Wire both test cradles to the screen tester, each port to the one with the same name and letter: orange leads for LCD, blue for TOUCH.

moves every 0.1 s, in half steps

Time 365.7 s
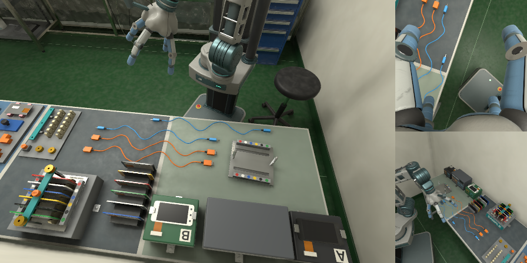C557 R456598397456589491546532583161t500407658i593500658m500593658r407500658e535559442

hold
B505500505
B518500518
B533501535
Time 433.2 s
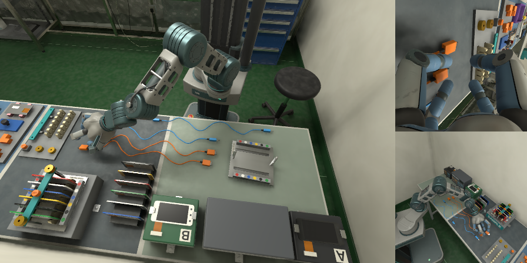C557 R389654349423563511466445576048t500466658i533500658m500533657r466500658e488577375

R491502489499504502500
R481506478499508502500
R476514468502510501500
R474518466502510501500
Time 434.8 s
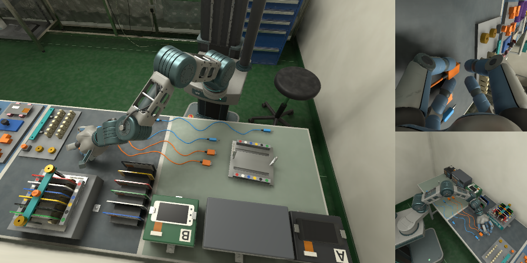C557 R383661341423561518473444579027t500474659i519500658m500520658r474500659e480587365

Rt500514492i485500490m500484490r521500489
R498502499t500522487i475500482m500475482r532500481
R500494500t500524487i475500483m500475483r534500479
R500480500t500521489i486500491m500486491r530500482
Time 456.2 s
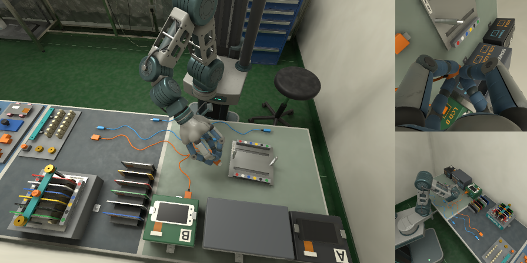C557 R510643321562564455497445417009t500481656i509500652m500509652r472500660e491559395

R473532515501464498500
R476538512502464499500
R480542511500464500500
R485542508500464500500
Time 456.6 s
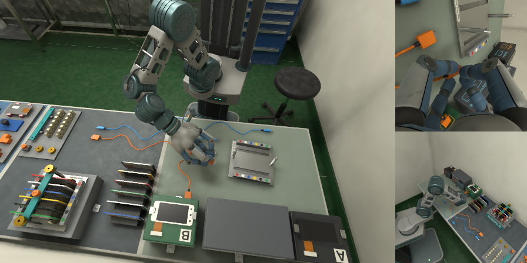C557 R506650323572564471516445418009t500481656i509500652m500509652r472500660e480564387

R488536505500470500500
R491532504500478500500
R495528503500486500500
R498524501500492500500
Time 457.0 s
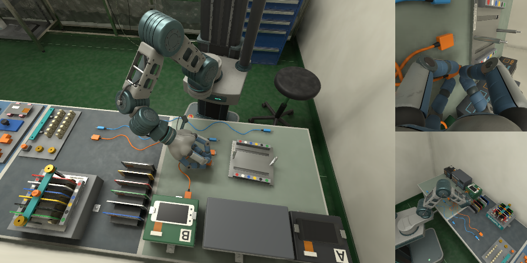C557 R505657324575563483528445421009t500481656i509500652m500509652r472500660e472571379

R500514500
R500504500
hold
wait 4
R500502500
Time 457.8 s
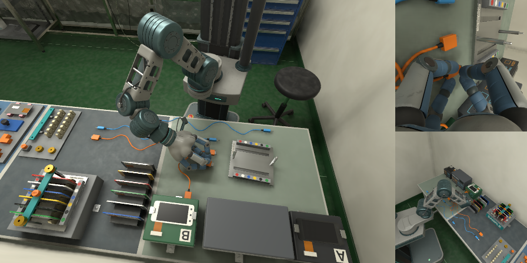C557 R505658324575564483528445421009t500481656i509500652m500509652r472500660e471571378

R498506499
R498508499
R500510500
R500510500
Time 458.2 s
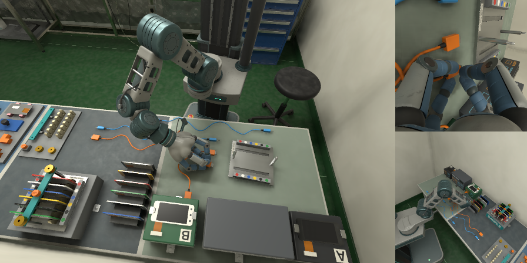C557 R505660324575564483528445421009t500481656i509500652m500509652r472500660e471572377

R500508500
R500500500
hold
hold
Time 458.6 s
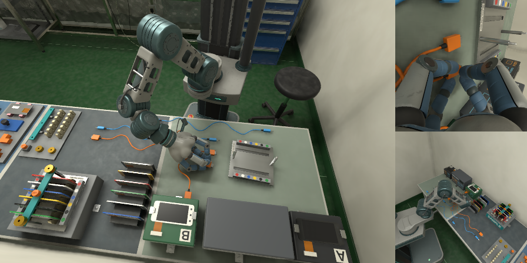C557 R505660324575564483528445421009t500481656i509500652m500509652r472500660e471572377

hold
R500500500
hold
Rr542500474
R500498500t500515491i487500490m500487490r534500480
R500496500t500497498i508500501m500508501r512500492
R500494500t500482501i527500505m500527505r492500497
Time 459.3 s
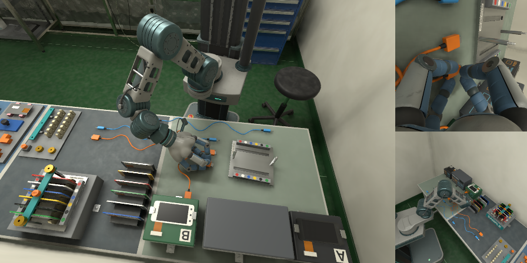C557 R505660324575564483528445421015t500479656i512500652m500512652r472500658e471572377

R500492500t500479502i530500506m500530506r488500499
R500488500t500480501m500524504r485500499
R499486502t500491500r490500500
R494480513500498500500t500498500i505500500r497500500
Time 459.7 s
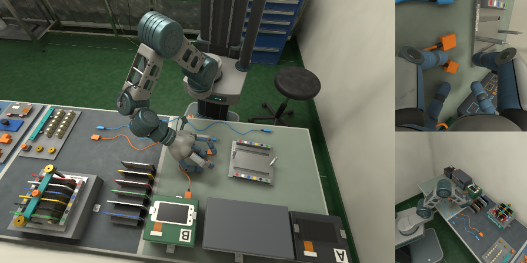C557 R505657325575564483529445421063t500458657i538500658m500539657r459500657e471571378

R488476528t500502500
R486480529502498501500
R490490522
R494498513t500501500
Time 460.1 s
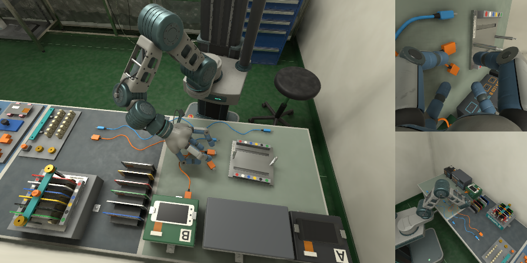C557 R502654330575564484530446421062t500459657i540500657m500540657r460500657e471568382

hold
hold
hold
R500500492500506500500i499500500m500499500
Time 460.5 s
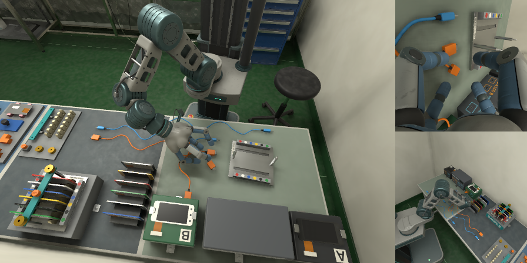C557 R502654330575564484529446421061t500460657i540500657m500540657r460500657e471568383

R498500485499512502500t500506498i490500497m500490497r510500497
R498500477501520504500t500504500i496500500m500496500r504500500
R497502472502528507500t500506498i490500497m500490497r510500497
R497502466502534507500t500514495i479500492m500480492r521500492
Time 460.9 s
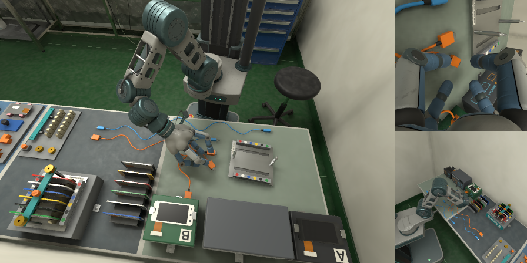C557 R501654325569567472517448417048t500466656i532500656m500532656r467500656e475566385

R496502463502536507500t500502499i496500499m500496499r504500499
R495502465502532507500t500508498i489500496m500489496r511500496
R497500474503526505500t500492504i514500505m500513505r487500505
R499500483503518503500
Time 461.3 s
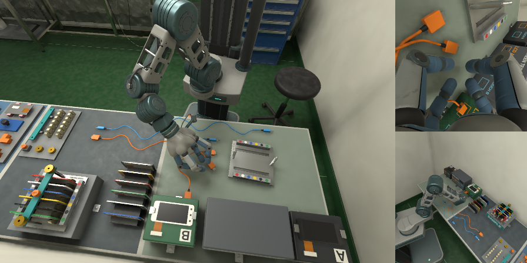C557 R501654318560570460501450414038t500470656i526500654m500527654r473500654e481564387

R498500487501512502500
Rm500506502
Ri502500501r498500501
R500500500
hold
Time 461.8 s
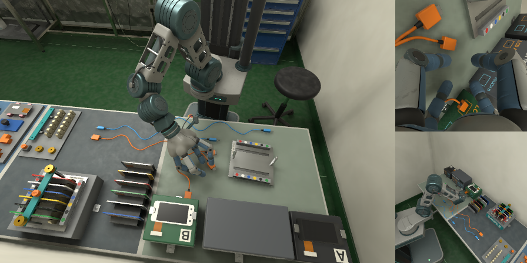C557 R500654316557570458498450414052t500465657i536500657m500535657r465500657e483563387

R504500501
R517502505
R533506507
R547510511
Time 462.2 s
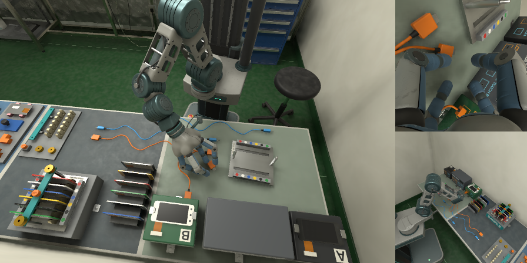C557 R505655317557570458498450414052t500465657i536500657m500535657r464500657e485563388

R552514513502500501500
R542516512
R527518508
R512514503
